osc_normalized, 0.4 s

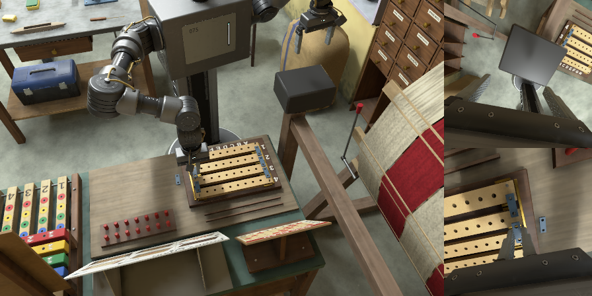R 502 -234 78, 0 0 -100, -19 -98 0, 15. L 409 264 395, 0 0 -100, -2 -100 0, 110. Base. Camera 1230 -436 1129, -58 25 -78, 42 91 -2

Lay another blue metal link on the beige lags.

[-0.006, -0.001, -0.026, 0.000, 0.001, -0.014, 0.85, 0.000, 0.000, 0.000, 0.000, 0.000, 0.000, -1.00, 0.000, 0.000, 0.000]
